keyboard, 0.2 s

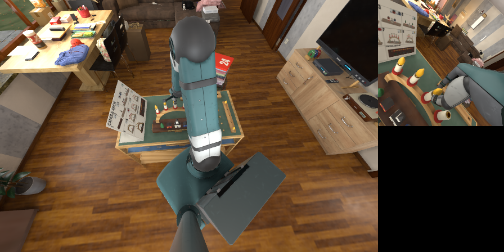R -99 664 574, 0 100 0, -31 0 95, 9, tips 16 30 124, 15 62 125, 7 44 70. Base. Camera 1709, 0 87 50, 100 0 0

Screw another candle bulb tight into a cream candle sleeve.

> thumb -8 2 0 index 8 -1 0
